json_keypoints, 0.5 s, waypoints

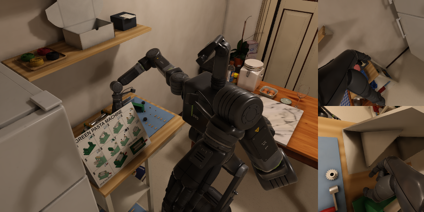R 216 -535 113, -12 -23 -97, 50 83 -26, 17, tips 15 24 124, 15 69 126, 6 44 75, -10 40 66, -21 39 59. L 514 322 622, 0 0 -100, -100 0 0, 96, tips 15 12 123, 21 -106 124, 4 -106 125, -13 -107 122, -28 -104 102. Base. Camera 746 514 1090, -50 -62 -61, -77 63 -2
{"right": {"points": [229.9, -506.9, 229.1, 206.8, -550.0, 118.0, 225.2, -519.2, 108.4], "thumb": [15.0, 24.3, 124.4], "index": [15.2, 69.0, 125.8], "middle": [5.9, 43.9, 74.6], "ring": [-9.8, 40.1, 65.9], "little": [-21.1, 39.2, 59.3]}, "left": {"points": [514.5, 321.2, 742.0, 456.2, 321.6, 622.2, 572.2, 321.6, 621.8], "thumb": [15.0, 12.0, 123.1], "index": [21.1, -105.7, 124.2], "middle": [4.0, -106.2, 125.3], "ring": [-12.5, -106.9, 121.5], "little": [-28.1, -104.4, 102.2]}, "base": [0.0, 0.0, 0.000]}

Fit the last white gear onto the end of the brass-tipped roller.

{"right": {"points": [132.3, -513.0, 202.8, 119.2, -528.5, 83.1, 143.2, -500.4, 82.5], "thumb": [15.2, 24.3, 124.4], "index": [15.0, 69.2, 125.8], "middle": [5.8, 43.4, 74.1], "ring": [-9.9, 40.0, 65.8], "little": [-21.6, 39.3, 59.4]}, "left": {"points": [512.7, 321.7, 742.4, 454.5, 322.1, 622.5, 570.5, 322.1, 622.4]}, "base": [0.1, 0.1, 0.000]}
